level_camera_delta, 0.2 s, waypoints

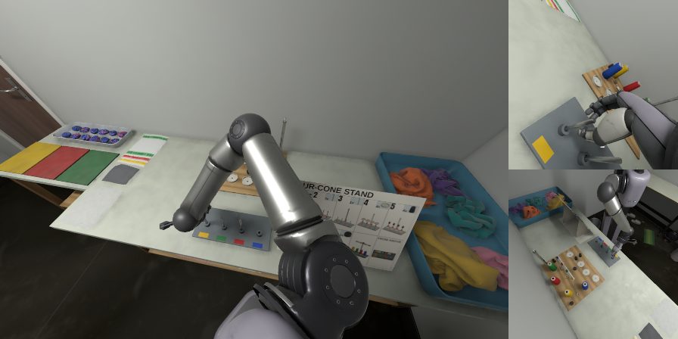R -200 619 306, 0 100 0, 1 0 100, 20, tips 13 23 105, 20 57 105, 5 55 105, -8 33 55. Base. Head -45 49. Camera 716, 0 75 66, 100 0 0

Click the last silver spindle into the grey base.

R500498500500500500499t500500500i500498500m500500500r500500500 B500500500 E504499
